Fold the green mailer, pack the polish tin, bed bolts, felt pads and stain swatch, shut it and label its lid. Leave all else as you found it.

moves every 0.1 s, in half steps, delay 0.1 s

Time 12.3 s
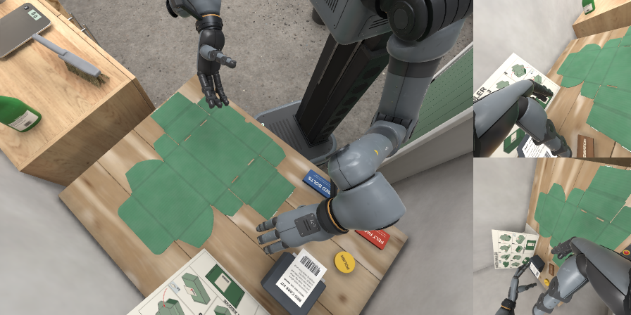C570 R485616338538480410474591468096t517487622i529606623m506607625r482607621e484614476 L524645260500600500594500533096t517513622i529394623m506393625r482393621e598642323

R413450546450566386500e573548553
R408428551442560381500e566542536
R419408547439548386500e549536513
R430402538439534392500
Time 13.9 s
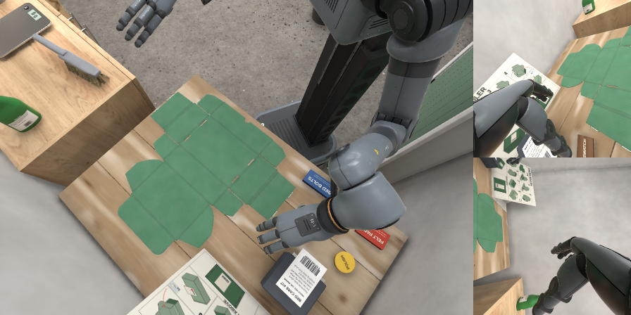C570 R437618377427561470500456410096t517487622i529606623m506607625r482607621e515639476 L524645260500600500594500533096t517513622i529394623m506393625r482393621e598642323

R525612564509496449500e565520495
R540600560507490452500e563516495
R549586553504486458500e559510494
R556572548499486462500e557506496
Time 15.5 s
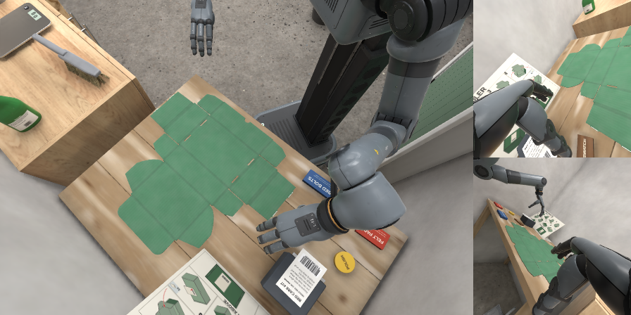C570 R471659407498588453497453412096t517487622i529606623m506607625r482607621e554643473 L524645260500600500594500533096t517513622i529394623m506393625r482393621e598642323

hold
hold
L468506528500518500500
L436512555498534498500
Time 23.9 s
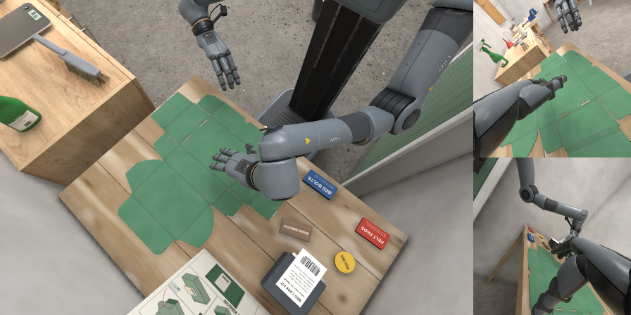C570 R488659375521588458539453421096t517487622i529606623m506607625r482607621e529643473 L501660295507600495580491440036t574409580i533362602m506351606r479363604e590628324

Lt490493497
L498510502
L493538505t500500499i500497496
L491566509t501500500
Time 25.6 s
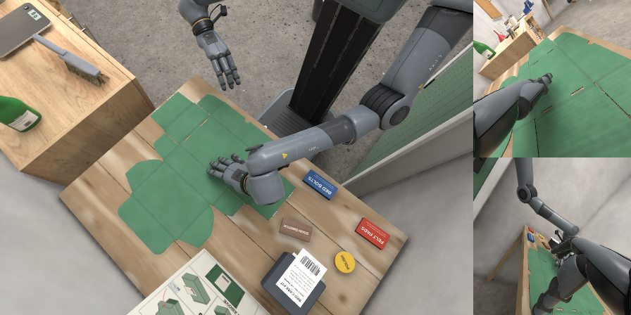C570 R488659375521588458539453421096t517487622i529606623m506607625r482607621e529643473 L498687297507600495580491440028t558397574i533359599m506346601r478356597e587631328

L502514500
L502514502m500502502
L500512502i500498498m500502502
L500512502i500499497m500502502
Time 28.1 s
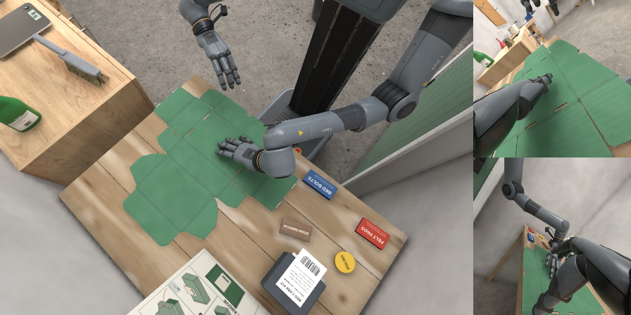C570 R488659376521588458539453421096t517487622i529606623m506607625r482607621e529643473 L504689315502600497581497441029t558397574i533357597m506347600r478357598e599640338

L462442529497498492500i500500499m500511510r500499499
L450440539499496496500m500498499r500498498e467486487
L447444545500494498500m500490491e468482483
L451450544500494500500m500489490e469484490
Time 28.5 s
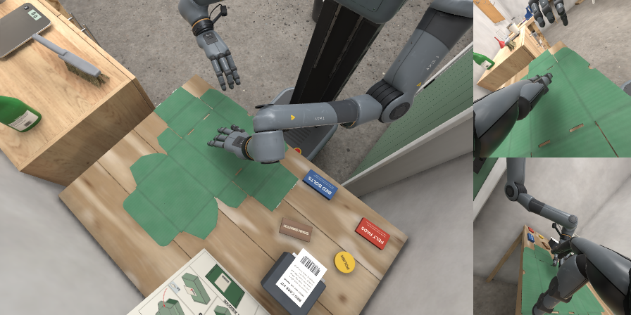C570 R488659375521588458539453421096t517487622i529606623m506607625r482607621e529643473 L497679321506600496581493442022t558397574i533358596m506359612r478357598e594638337

L461458535m500493492e476486486
L473472522502498500500m500497496e484486482
L488488510502498500500e494492487
hold
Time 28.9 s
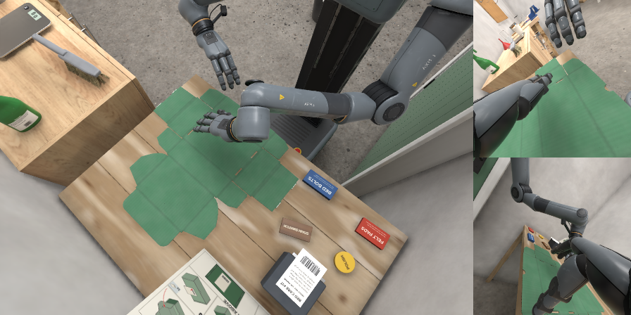C570 R488659376521588458539453421096t517487622i529606623m506607625r482607621e529643473 L489670328507600497583493445028t558397574i533358596m506348602r478356597e589635334

hold
hold
L515514466500502500500
L530528432498504500500
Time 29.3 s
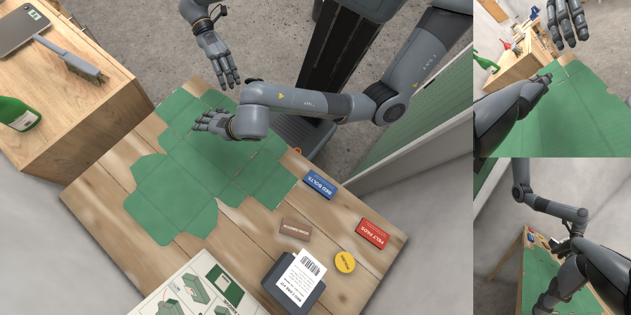C570 R488659375521588458539453421096t517487622i529606623m506607625r482607621e529643473 L488670329506600497583493445028t558397574i533358596m506347601r478356597e589635333

L538534419498504500500
L538532421498504500500
L537534424498504500500
L532538432498504500500
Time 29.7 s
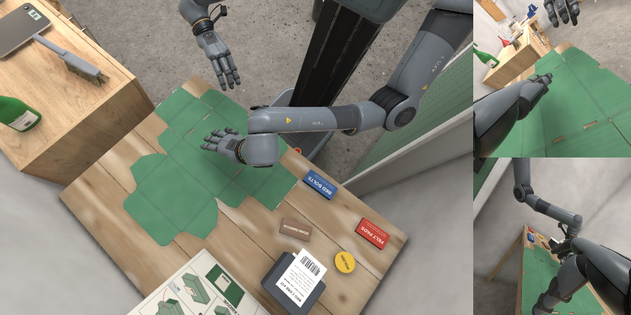C570 R488659375521588458539453421096t517487622i529606623m506607625r482607621e529643473 L495676313506600496582492443028t558397574i533358596m506347601r478356597e593633328

L521542454
L509540481
L503526496
L502510502
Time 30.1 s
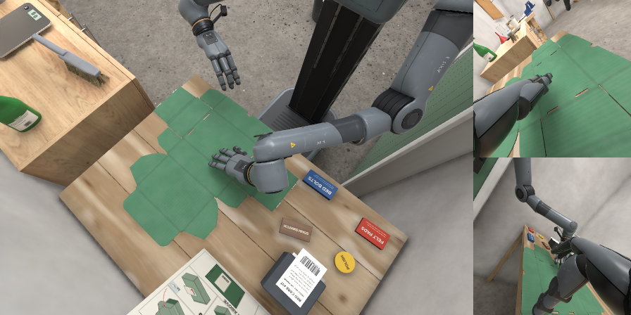C570 R488659375521588458539453421096t517487622i529606623m506607625r482607621e529643473 L500685302506600495581492441028t558397574i533358596m506347601r478356597e594632326

hold
hold
hold
L500506500
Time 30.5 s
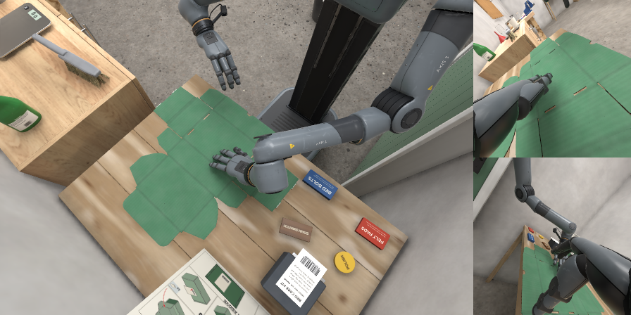C570 R488659375521588458539453421096t517487622i529606623m506607625r482607621e529643473 L500686303507600495581492441028t558397574i533358596m506347601r478356597e594632326

L500512500
L500514500
L500514500m500501502
L500514500m500501502
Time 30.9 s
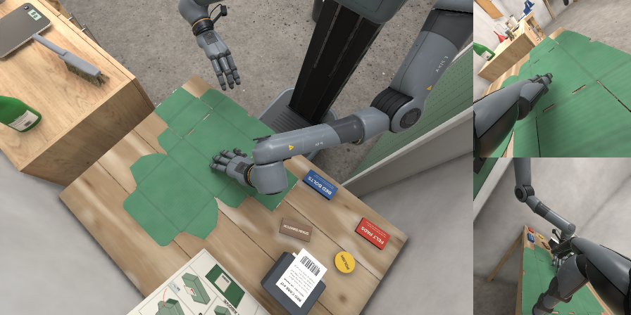C570 R488659375521588458539453421096t517487622i529606623m506607625r482607621e529643473 L500688303506600495581492441029t558397574i533358596m506346600r478356597e594632327

L500514500m500501502
L500516502m500503504
L500516502
L505516509i500499500m500505506
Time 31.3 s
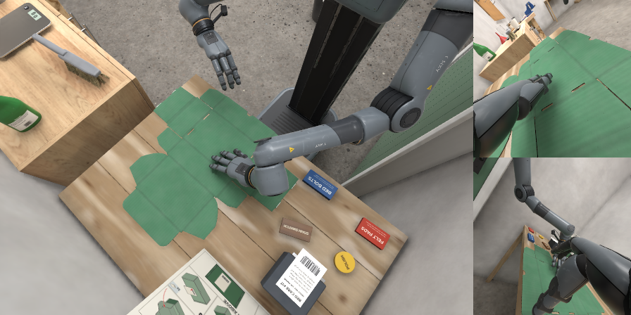C570 R488659375521588458539453421096t517487622i529606623m506607625r482607621e529643473 L500690303504600496581494441030t558397574i533358596m506343597r478356597e594632327

L508518517m500506507
L511518524i500501502m500507508
L512520526i500501501m500507508
L513520524i500501500m500507509
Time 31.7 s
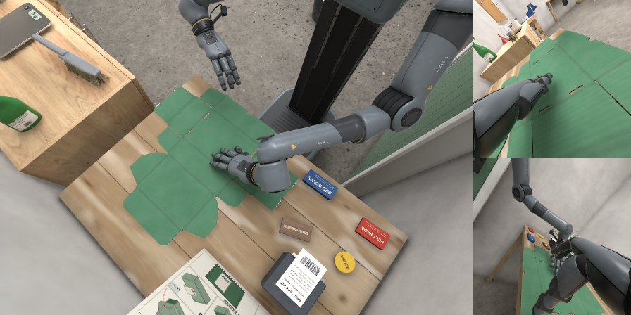C570 R488659375521588458539453421096t517487622i529606623m506607625r482607621e529643473 L501690306502600496582496442031t558397574i533356595m506343596r478355596e596634329

L515522524497504490500r500501502
L515522524i500502503m500508510r500502502
L515522524i500502503m500511513
L514522526m500512514r500501501
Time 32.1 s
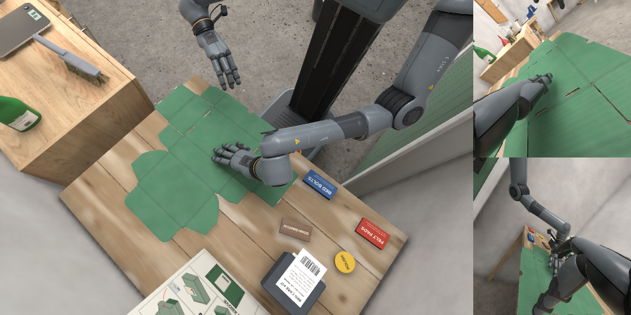C570 R488659375521588458539453421096t517487622i529606623m506607625r482607621e529643473 L502691310501600497582497443032t558397574i534355594m506342595r478354595e600636331

L514524526i500502502m500513514r500503503
L516524527i500503503m500514515r500503504
L517524525i499504504
Li499504504r500503504
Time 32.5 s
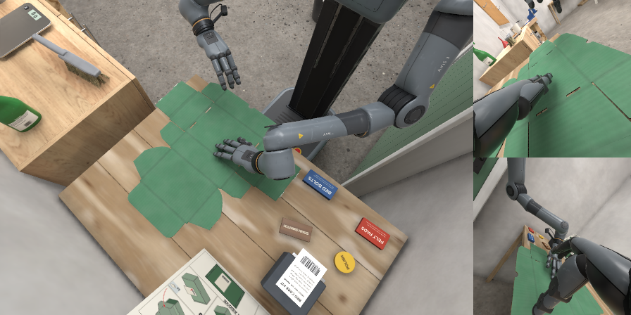C570 R488659376521588458539453421096t517487622i529606623m506607625r482607621e529643473 L503691314500600498582499443031t558397574i533356595m506343596r478355596e602637333

Li499504504m500514515
L509526507i499504505m500514515
Li500503504m500515516r500502502
L509520507
L499494510i499504505m500516516r500502502
L484466516494504483500m500517517r500503502
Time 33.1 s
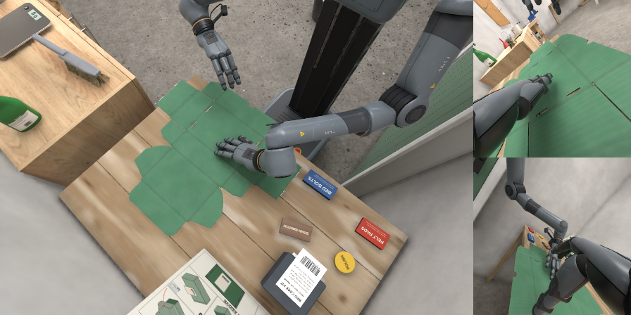C570 R488659376520588458539453421096t517487622i529606623m506607625r482607621e529643473 L503691315500600498582499443030t558397574i533357596m506344597r478356597e603638333

L466454527494500487500i500501501m500516515r500501500
L452450536495496491500i500498497m500512510r500499499
L447450543499494494500i500497496m500496497
L447452543501494496500m500491492
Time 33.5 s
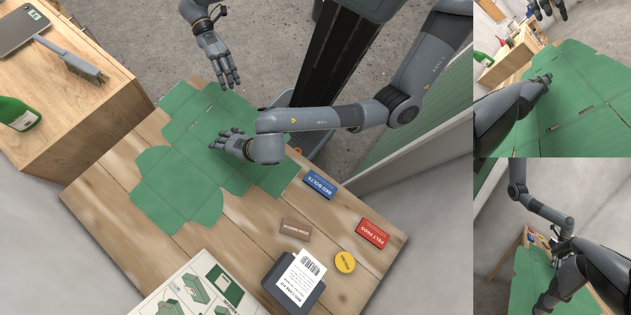C570 R488659375521588458539453421096t517487622i529606623m506607625r482607621e529643473 L497682320506600496583493444020t558397574i533360599m506362615r478358598e597637333

L459464534500494498500m500488490r500499499
L471474522m500491491
L484486512500498500500m500494493
hold
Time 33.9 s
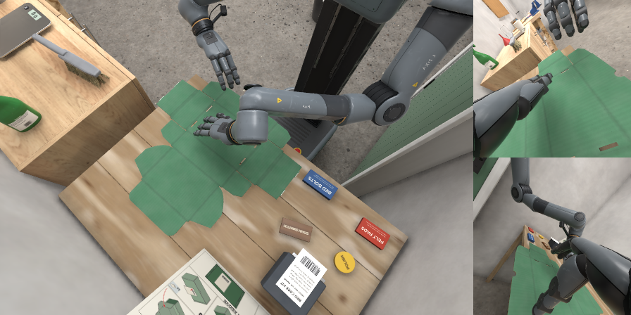C570 R488659376521588458539453421096t517487622i529606623m506607625r482607621e529643473 L488673328508600497585492448027t558397574i533358596m506350604r478356597e588635334

Lm500498498
hold
hold
Lt510507504i499504505m500507507r500501502
Lt523532520i499511512m500545524r502520515
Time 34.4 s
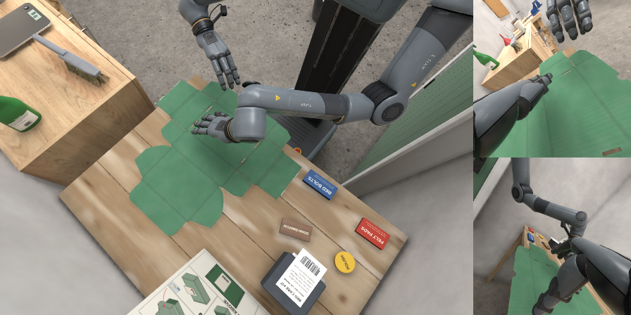C570 R488659375521588458539453421096t517487622i529606623m506607625r482607621e529643473 L487673328508600497585492448028t558397574i533358597m506347601r478356597e588635334

Lt515562538i497527522m500591510r507571520
Lt481586546i497528521m500597472r509599487
Lt446585532i498520513m500565451r506579457
Lt448560514i498515507r502537450
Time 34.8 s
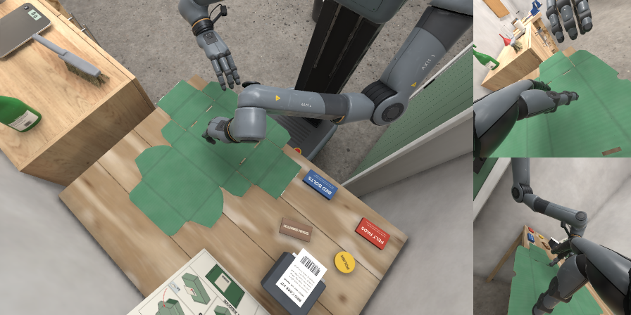C570 R488659375521588458539453421096t517487622i529606623m506607625r482607621e529643473 L488673328508600497585492448034t567466617i530384619m506446602r486442607e588635334

Lt463533500
Lt484515496m500501496
Lt492506498
Lt496502499
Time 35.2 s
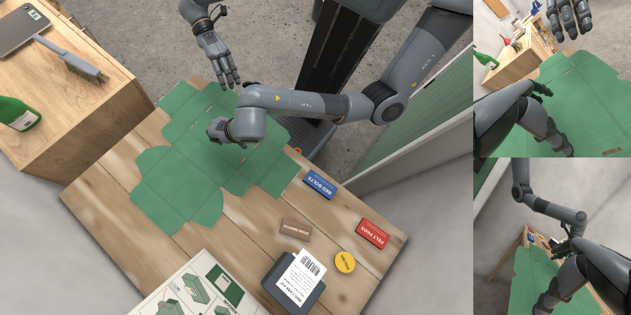C570 R488659375521588458539453421096t517487622i529606623m506607625r482607621e529643473 L488673328508600497585492448070t520512622i529395623m506456575r487459567e589635334

Rm500493500r500498500
Rm500467495r502480501
Ri500499500m500444474r504449488
Rm500447458r505437459
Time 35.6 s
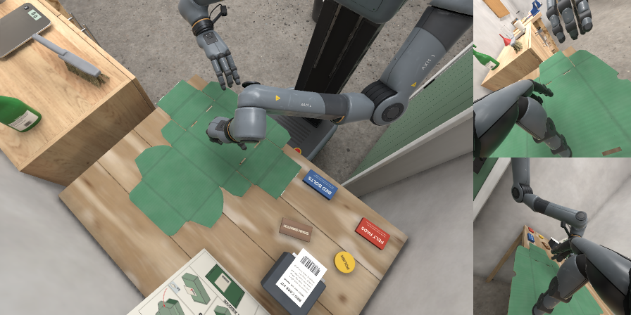C570 R488659375521588458539453421093t517487622i529606623m506587623r483595622e529643473 L488673328508600497585492448071t517513622i529395623m506456575r487459567e588635334

Rm500469460r503455448
Rr501483458
Rm500497491
Rm500499494r500500494
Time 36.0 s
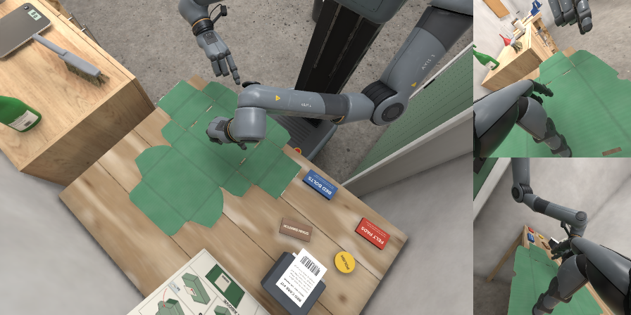C570 R488659375521588458539453421071t517487622i529605624m506544580r487540570e529643473 L488673328508600497585492448071t517513622i529395623m506456575r487459567e588635334

Rm500500496
hold
hold
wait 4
L503530492503498508500t500494502i499508502
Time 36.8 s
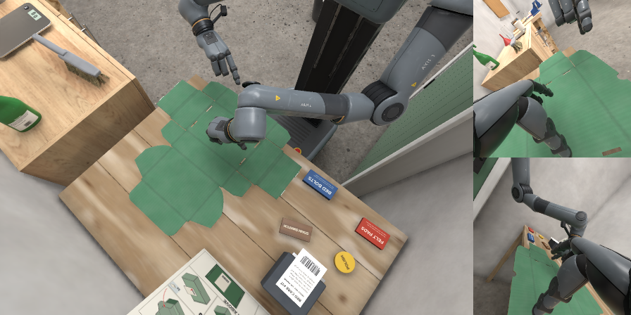C570 R488659375521588458539453421071t517487622i529605623m506544575r487540567e529643473 L488673328508600497585492448071t517513622i529395623m506456575r487459567e588635334

L506556487504496515500t500488502i499514502
L506544489503496510500t500488502i499508502
L503514496501498504500t500491502i500509501m500500499r500500499
Lt500501499i500500499m500499500
